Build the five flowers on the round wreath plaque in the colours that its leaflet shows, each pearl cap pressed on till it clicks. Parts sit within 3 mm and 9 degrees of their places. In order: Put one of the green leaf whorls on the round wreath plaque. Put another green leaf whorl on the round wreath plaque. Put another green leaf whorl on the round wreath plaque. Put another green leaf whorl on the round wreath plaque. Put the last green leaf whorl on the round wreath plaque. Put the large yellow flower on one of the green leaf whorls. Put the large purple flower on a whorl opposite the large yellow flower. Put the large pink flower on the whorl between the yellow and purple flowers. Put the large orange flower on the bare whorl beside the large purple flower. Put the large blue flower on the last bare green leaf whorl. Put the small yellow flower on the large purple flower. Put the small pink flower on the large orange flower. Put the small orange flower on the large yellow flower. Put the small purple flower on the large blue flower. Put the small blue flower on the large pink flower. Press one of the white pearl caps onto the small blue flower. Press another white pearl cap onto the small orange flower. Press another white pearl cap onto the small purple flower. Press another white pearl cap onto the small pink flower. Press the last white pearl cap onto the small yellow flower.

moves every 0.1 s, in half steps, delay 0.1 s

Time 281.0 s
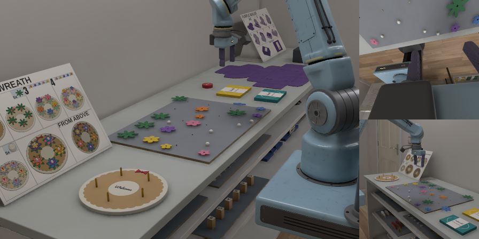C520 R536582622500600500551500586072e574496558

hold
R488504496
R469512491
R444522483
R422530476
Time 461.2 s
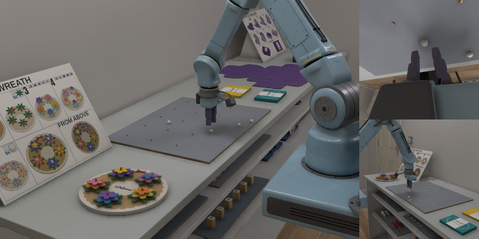C520 R523627602500600500555500584022e561508576

R500534500
R500526500
R500520500
R500514500
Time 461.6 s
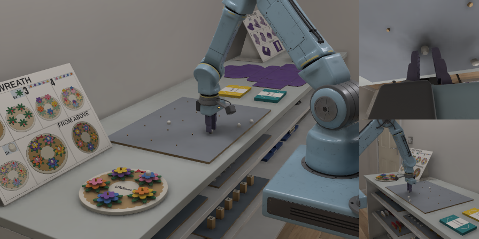C520 R523634602501600500555500584022e557512579

R503506503
R503502505
hold
R500500500
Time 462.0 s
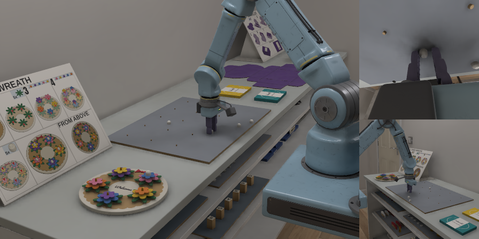C520 R524635603501600500555500584022e557513580

R498500499500500500478
R500500500
hold
hold
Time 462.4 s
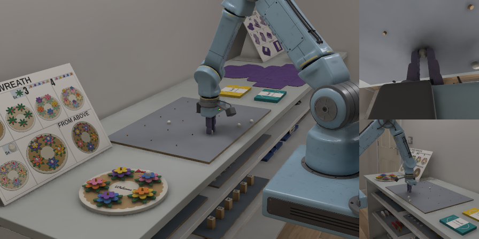C520 R524635602501600500555500584013e557513580

hold
hold
hold
hold
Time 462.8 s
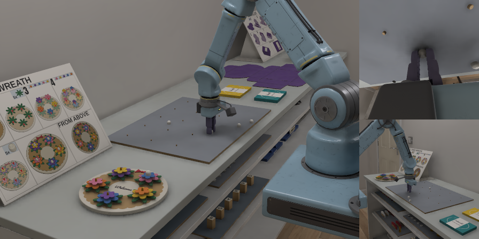C520 R524635602501600500555500584012e557513580

R498484499
R497466495
R490446477
R481440454500498500500
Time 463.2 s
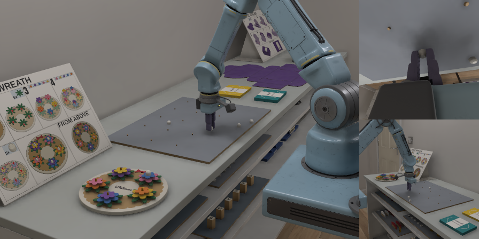C520 R523630601500600500555500583012e558511578

R468456428500496500500
R458478409500494500500
R453494403500494500500
R456498402500494500500e471496456
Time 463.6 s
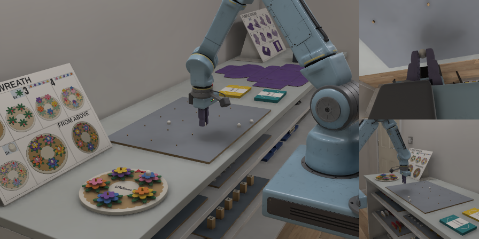C520 R516622585500600500552500585012e558504566

R457500401500492500500
R455500399500492500500
R454500401500492500500
R454502401498492499500
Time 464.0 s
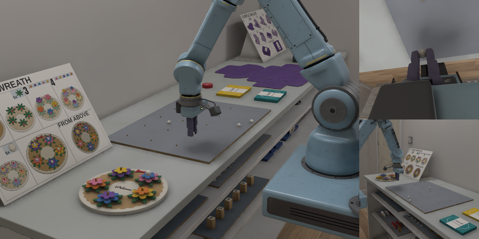C520 R506622564500600501548499588012e551503555

R454500401500492500500
R454500401500490500500
R455500399500490500500
R456500402500492500500
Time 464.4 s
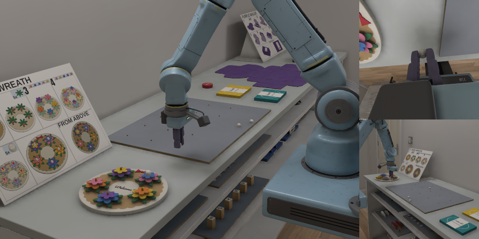C520 R496622542501600501542499591012e544505544

R456500402500492500500
R455500399500492500500
R454502401500494500500
R454500401499494502500
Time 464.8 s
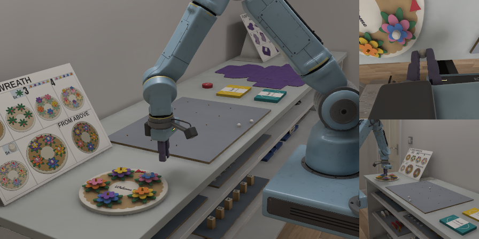C520 R486622521501600501536499593012e537508532

R456500402497494500500
R457500406500494500500
R467500427500496500500
R477500446500496500500
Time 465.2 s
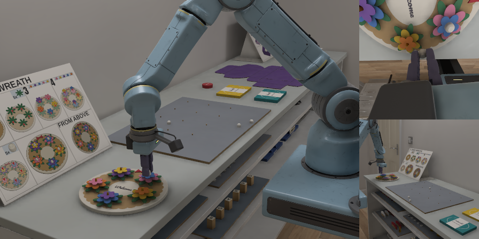C520 R476622500501600501532499595012e531513521

R487500474
hold
hold
R502500501
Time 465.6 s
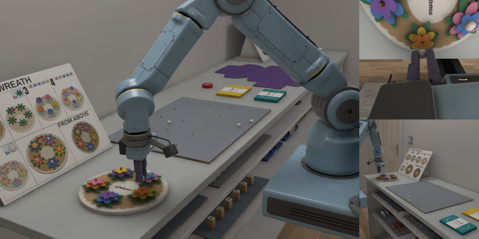C520 R474622495501600501531499595012e529515517

R500502500
R500514500
R499526502
R500526500
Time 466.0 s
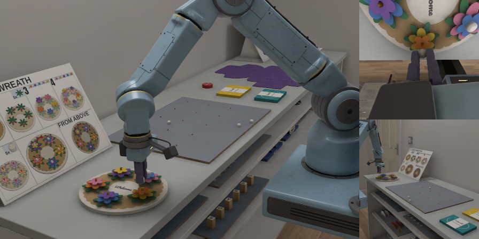C520 R474624495501600501531499595012e529516517

R500520500
R500516500
R500512500
R500506500
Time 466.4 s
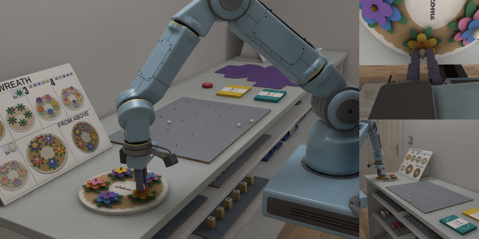C520 R474628495501600501531499595012e526519516

R500502500
hold
hold
R500506500
R500510500
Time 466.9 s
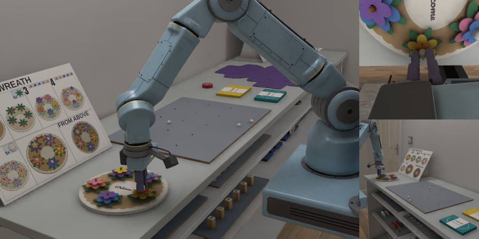C520 R474629495501600501531499595012e526519516

R500512500
R500514500
R500514500500500500500
hold
R500508500
